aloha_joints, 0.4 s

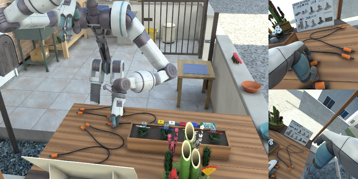R joints 120 21 -63 112 70 -114 81, 598 69 566, 1 0 -100, 100 0 1, 119, tips 21 -14 152, 30 130 154, 6 130 155. L joints 18 41 -21 126 13 -71 68, 567 225 2, 12 -28 -95, -93 -38 0, 18, tips 24 -31 134, 26 -85 135, 8 -54 93. Torso joints 497. Camera 1709 598 926, -85 -17 -50, -19 98 -2
[0.316, 0.715, -0.360, 2.206, 0.218, -1.238, 1.184, 0.15, 0.024, -0.031, 0.134, 0.026, -0.085, 0.135, 0.008, -0.054, 0.093, 2.096, 0.360, -1.096, 1.955, 1.224, -1.986, 1.408, 1.00, 0.021, -0.014, 0.152, 0.030, 0.130, 0.154, 0.006, 0.130, 0.155, 0.497]

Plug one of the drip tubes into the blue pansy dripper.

[0.313, 0.712, -0.361, 2.202, 0.215, -1.234, 1.183, 0.15, 0.024, -0.031, 0.134, 0.025, -0.085, 0.135, 0.008, -0.054, 0.093, 2.096, 0.360, -1.097, 1.954, 1.224, -1.986, 1.408, 1.00, 0.021, -0.014, 0.152, 0.030, 0.130, 0.154, 0.006, 0.130, 0.155, 0.497]
